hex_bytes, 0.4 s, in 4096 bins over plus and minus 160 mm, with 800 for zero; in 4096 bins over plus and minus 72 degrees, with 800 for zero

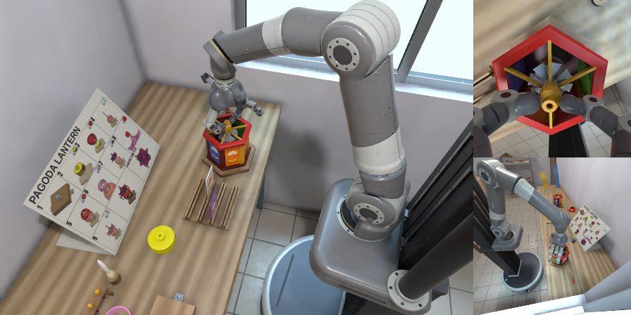R -48 810 750, 0 100 0, 76 0 65, 20, tips 0 -25 158, 30 112 166, 0 18 160, -30 111 167. Base. Camera 970, -2 79 61, 100 2 0

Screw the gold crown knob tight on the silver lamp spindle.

7E97F1802801802CF5F77800800800800800800800800800800800800800800800
